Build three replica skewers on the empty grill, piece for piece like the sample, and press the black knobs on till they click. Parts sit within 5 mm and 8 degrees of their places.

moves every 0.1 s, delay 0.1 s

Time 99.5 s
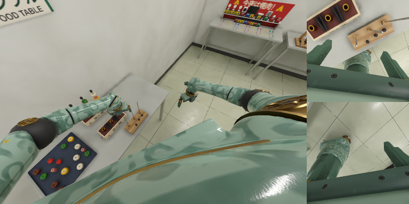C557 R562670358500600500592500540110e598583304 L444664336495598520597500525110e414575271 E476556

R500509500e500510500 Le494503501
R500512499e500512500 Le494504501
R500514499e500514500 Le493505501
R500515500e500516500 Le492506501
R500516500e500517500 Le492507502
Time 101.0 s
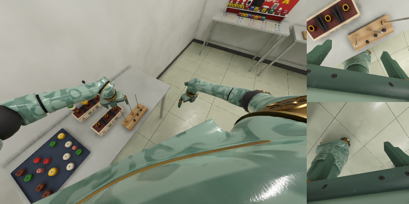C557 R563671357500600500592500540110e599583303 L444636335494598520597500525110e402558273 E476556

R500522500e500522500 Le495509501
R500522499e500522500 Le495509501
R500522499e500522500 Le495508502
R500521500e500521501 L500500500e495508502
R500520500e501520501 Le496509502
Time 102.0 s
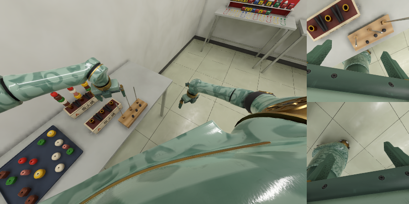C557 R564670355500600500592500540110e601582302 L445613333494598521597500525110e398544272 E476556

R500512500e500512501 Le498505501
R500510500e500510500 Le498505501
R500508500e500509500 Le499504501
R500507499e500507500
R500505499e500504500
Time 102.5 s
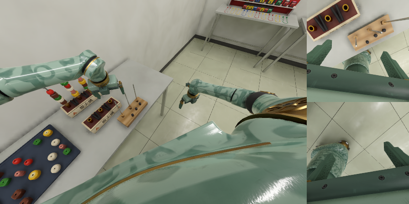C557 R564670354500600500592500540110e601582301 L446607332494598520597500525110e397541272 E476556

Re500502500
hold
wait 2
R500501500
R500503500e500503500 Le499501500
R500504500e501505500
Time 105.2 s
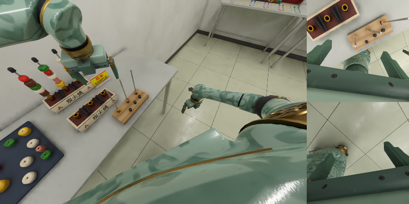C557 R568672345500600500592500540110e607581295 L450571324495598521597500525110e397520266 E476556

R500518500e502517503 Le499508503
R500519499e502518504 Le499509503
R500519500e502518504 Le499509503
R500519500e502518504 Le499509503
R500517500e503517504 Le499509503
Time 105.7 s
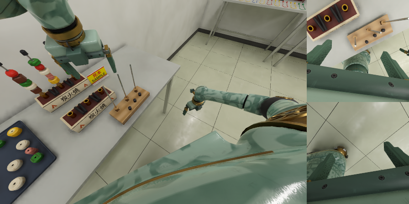C557 R570671341500600500592500540110e610579293 L452560319495598520597500525110e398513263 E476556

R500516499e503515504 Le500510503
R500515500e502514504 Le500509503
R500513500e501512503 L500500500e500507503
R500511500e501510503 Le500505502
R500509500e501508502 Le500504502
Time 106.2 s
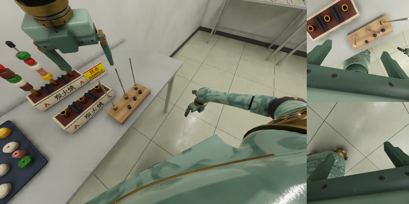C557 R572669337500600500592500540110e613576290 L453550315495598520597500525110e399508261 E476556

R500508500e500507502
R500506500e500505501 L500501500
R500504499e500503501
hold
hold
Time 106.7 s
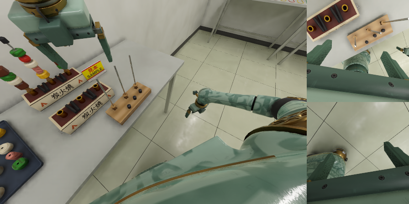C557 R572669335500600500592500540110e614575290 L454546314495598520597500525110e400505259 E476556

hold
E509498
R500500500 E533491
L500500499 E566482
E599473
E624467
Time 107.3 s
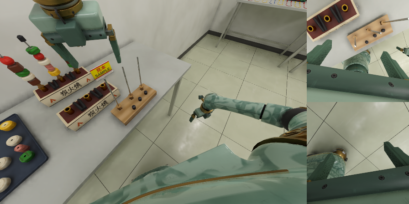C555 R583669326500600500595500530110e619576276 L463547318497598521599500514110e403506270 E482555

E636464
E634465
E616469
E584477
hold
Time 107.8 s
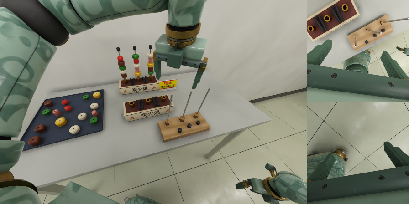C545 R624673252500600500594500465110e622579191 L524550320510598518587500450110e447509319 E520545

hold
hold
hold
hold
hold
hold
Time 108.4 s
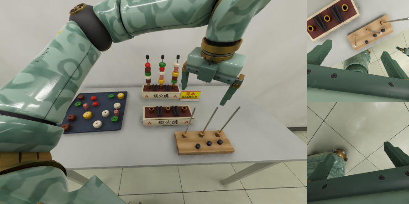C542 R626674231500600500586500450110e613580171 L539551314513598516577500437110e463510326 E530542

L499506500500500500460
L498513500500500500460
L498525500500500500460
L498535500500500500462
L498541500
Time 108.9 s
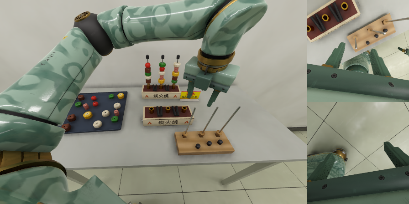C542 R626674231500600500586500450110e613580171 L538559314513598516577500436041e463514327 E530542

L499539500
L499530499
L499519499
L499508499
hold
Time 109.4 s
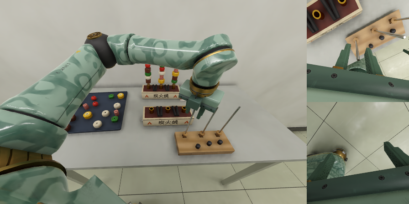C542 R626674231500600500586500450110e613580171 L538575314513598516577500436032e463524330 E530542

hold
hold
hold
L500500500500500500468
hold
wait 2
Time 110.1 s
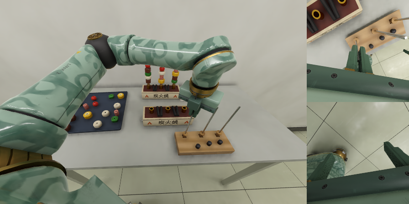C542 R626674231500600500586500450110e613580171 L538575314513598516577500436005e463524331 E530542

L500494500
L500485500
L499477500
L497474501500499500500
L489473507500497500500
L476474517500494500500
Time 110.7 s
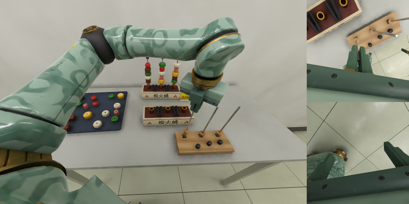C542 R626674231500600500586500450110e613580171 L538567314513598516578500437005e462520330 E530542

L465476526500492500500
L459480531500490500500
L457484532500488501500
L455486533500487501500
L455487534500488501500
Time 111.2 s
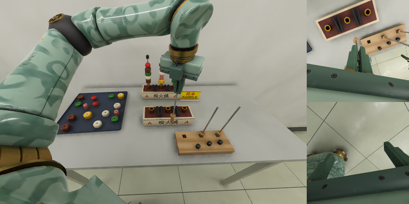C542 R626674231500600500586500450110e613580171 L520556327511598518586500449005e444514330 E530542

L455490534500489500500
L461494530500491500500
L472497523500494501500
L484499514501497501500
hold
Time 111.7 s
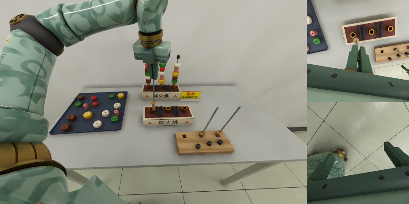C542 R626674231500600500586500450110e614580171 L500551343507598519594500465005e426515327 E530542

L498500501
hold
hold
L500500501
L500501502
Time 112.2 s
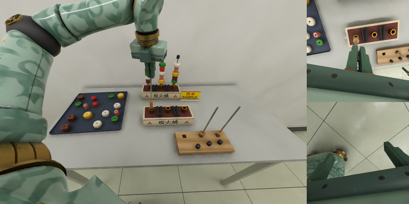C542 R626674231500600500586500450110e613580171 L498551345507598520594500466005e424515327 E530542

L500502503
L500503502
L500504501
L500505499
L500507499
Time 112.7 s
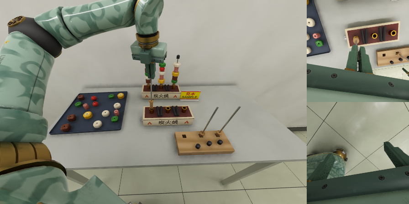C542 R626674231500600500586500450110e613580171 L499553347507598520594500466005e425516327 E530542

L500508499
L499505500
hold
hold
hold
hold
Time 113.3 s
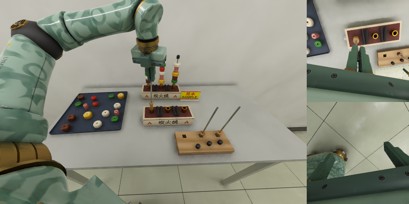C542 R626674231500600500586500450110e613580171 L498556346507598520594500466005e424517327 E530542

hold
L501499499
hold
L500499500
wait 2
L500505499
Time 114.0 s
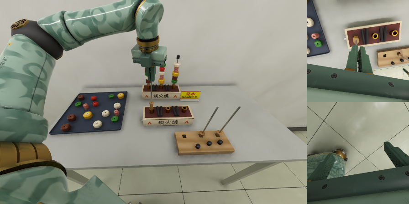C542 R626674231500600500586500450110e614580171 L499556346507598519594500466005e424517327 E530542

L500511499
L499512500
L499509500
hold
L500501499
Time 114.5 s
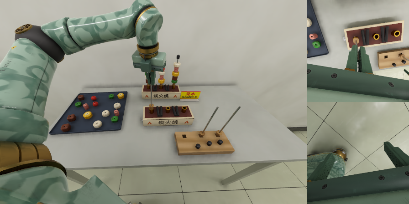C542 R626674231500600500586500450110e614580171 L499560346507598520594500466005e424519328 E530542

hold
hold
L500500500500499500527
hold
L499500499500500500500
L499499499
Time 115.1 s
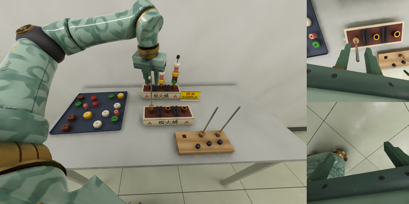C542 R626674231500600500586500450110e613580171 L499561346507598520594500467032e424520328 E530542

L500494500
L500486500
L499477497
L497470492
L501473487
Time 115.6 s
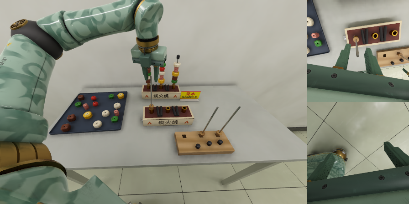C542 R626674231500600500586500450110e613580171 L498554346507598520594500467032e424517327 E530542

L510483484500499500500
L523493480500498500500
L536499476500497500500
L545504474500496500500
L548508475500495500500
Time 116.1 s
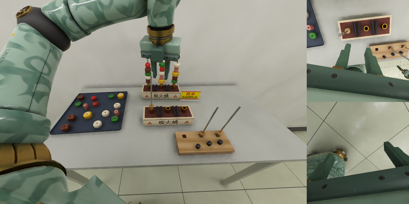C542 R626674231500600500586500450110e614580171 L509548335506598520595500470032e433511327 E530542

L549510477500495500500
L550511479500495500500
L551512480500495500500
L551513481500495499500
L550513482500495499500
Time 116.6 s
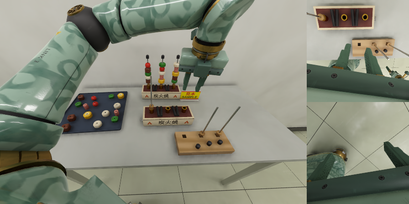C542 R626674231500600500586500450110e613580171 L536554324503598520598501479032e461511327 E530542

L550512482500495499500
L543509484
L531507488501498499500
L518503494
L507501498
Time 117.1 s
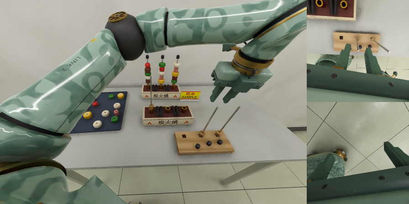C542 R626674231500600500586500450110e613580171 L557559316502598521599501485032e484514318 E530542

hold
hold
hold
L499505499
L497513499
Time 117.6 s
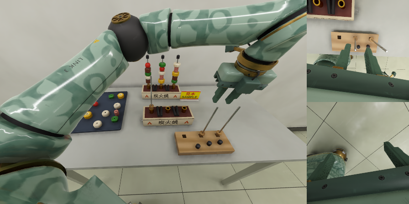C542 R626674231500600500586500450110e613580171 L558559315503598521599500485032e486514317 E530542

L497524499
L498531499
L499527499
L499518499
L499508499
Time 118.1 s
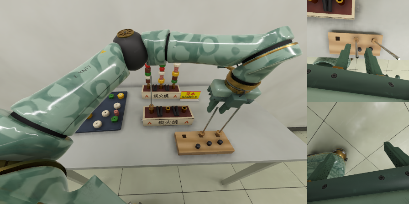C542 R626674231500600500586500450110e613580171 L558572315503598521599500485032e485521320 E530542

L499503500
hold
hold
L500499499500500500468
hold
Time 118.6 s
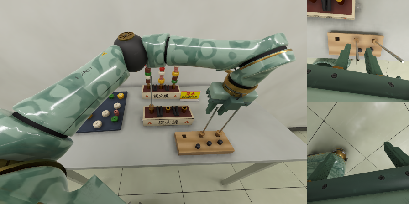C542 R626674231500600500586500450110e613580171 L557573315503598521599500485029e485523321 E530542

hold
hold
L499498500
L499491500
L499482500
L499476500
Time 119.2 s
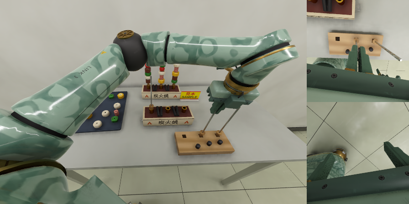C542 R626674231500600500586500450110e613580171 L557571315503598521599500485005e485522321 E530542

L496473502500499500500
L485473510500498500500
L474474519500497500500e477489509
L464477527500495500500e466489512
L460481530499494501500e463491512
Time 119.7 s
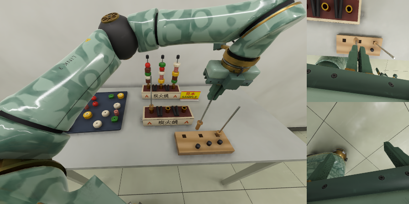C542 R626674231500600500586500450110e613580171 L550558321503598521599500489005e479514321 E530542

L458483532500494501500e460490510
L458486533500494500500e460493509
L458489534500494500500e461495507
L461493533500494501500e465498505
L470495526500496501500e475499503
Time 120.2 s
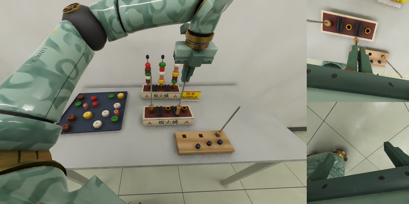C542 R626674231500600500586500450110e614580170 L528550338500598520600500500005e459510327 E530542

L480498517500498500500
L490499508
hold
hold
hold
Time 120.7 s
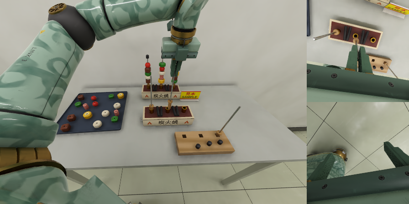C542 R626674231500600500586500450110e614580170 L521550345500598520600500502005e450510328 E530542

hold
hold
L498500503
L497501507
L497503508
L498504506
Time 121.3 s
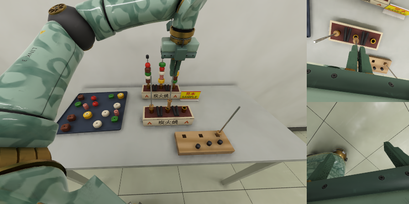C542 R626674231500600500586500450110e614580170 L520550347499598520600500502005e450510328 E530542

L499504502
L499504500
L499506499
L499508500
L500506500
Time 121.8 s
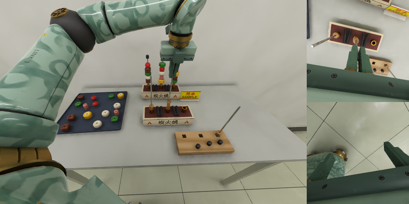C542 R626674231500600500586500450110e614580170 L520553348499598520600500502005e449512329 E530542

hold
hold
L499499499501500500500
hold
hold
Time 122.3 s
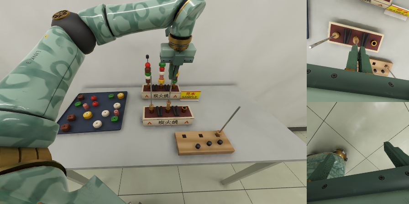C542 R626674231500600500586500450110e613580170 L520554348500598520600500502005e449513329 E530542

L500505500
L500510500
L500512500
L499509500
L499505500
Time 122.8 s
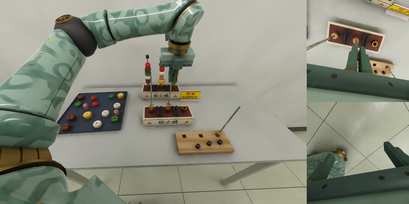C542 R626674231500600500586500450110e614580170 L520558348499598520600500502005e449515330 E530542

hold
hold
hold
L500499500500500500527
hold
hold
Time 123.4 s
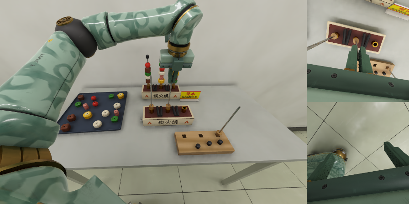C542 R626674231500600500586500450110e614580170 L520559348500598520600500502020e449516330 E530542

hold
L500495499
L500485499
L500475496
L500468490
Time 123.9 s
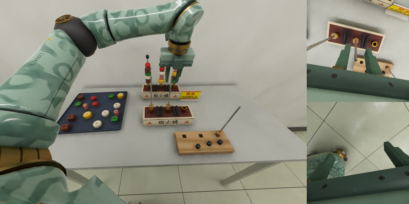C542 R626674231500600500586500450110e614580170 L520557348500598520600500502032e449514329 E530542

L507470483500504500500
L517477476500510500500
L527486472500515500500
L534493473500518500500
L536499475500520500500
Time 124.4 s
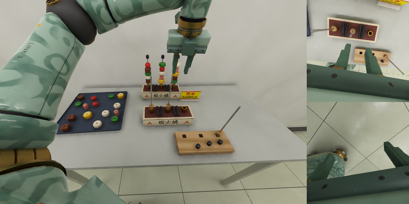C542 R626674231500600500586500450110e614580170 L527544338502598521599500490032e455506325 E530542

L536504479500520500500
L535508482500520499500
L534510485500520499500
L534511486500519499500
L534513487500519499500
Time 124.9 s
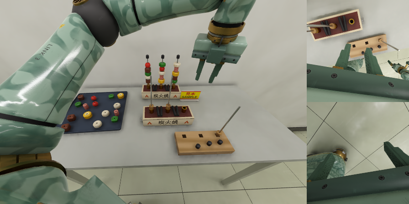C542 R626674231500600500586500450110e613580170 L545546327509598519589501455032e470507322 E530542

L535515488499520499500
L535516489499520499500
L538517488500520499500
L540516486501519499500
L537514486500516499500
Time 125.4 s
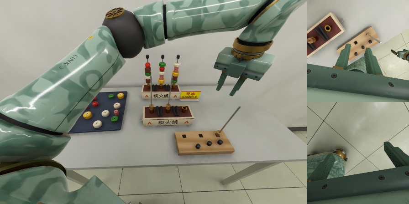C542 R626674231500600500586500450110e614580170 L565554321515598513567500426032e485513317 E530542

L530510488500512499500
L519506492500507499500
hold
L501499499
hold
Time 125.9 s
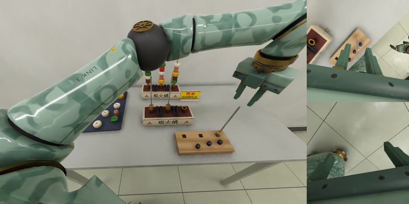C542 R626674231500600500586500450110e613580171 L578559316517598510552500415032e496517310 E530542

hold
L501505500
L502513500
L502524500
L502531500
